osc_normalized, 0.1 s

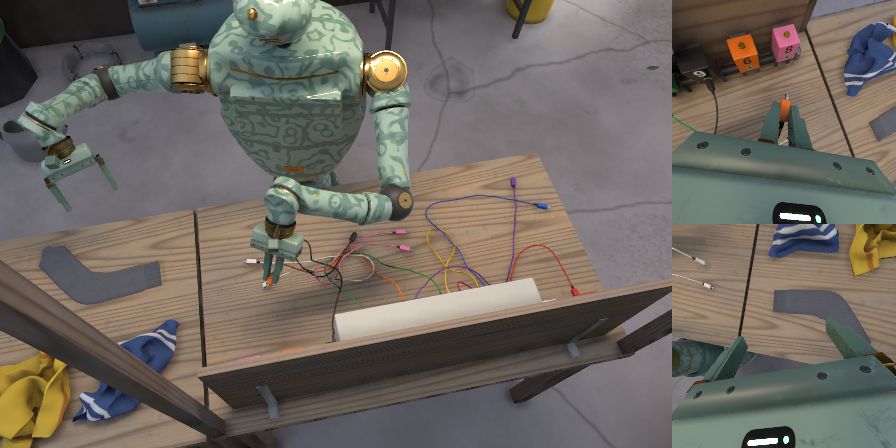R 341 -491 264, 42 30 -86, 58 -82 0, 110. L 526 -9 235, 55 -18 -82, -30 -96 1, 13. Base. Camera 988 181 1320, -49 -4 -87, -6 100 -1

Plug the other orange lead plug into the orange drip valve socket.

[0.000, 0.000, 0.000, 0.000, 0.000, 0.000, -1.00, 0.060, 0.026, -0.117, 0.010, 0.006, 0.140, 1.00, 0.000, 0.000, 0.000]
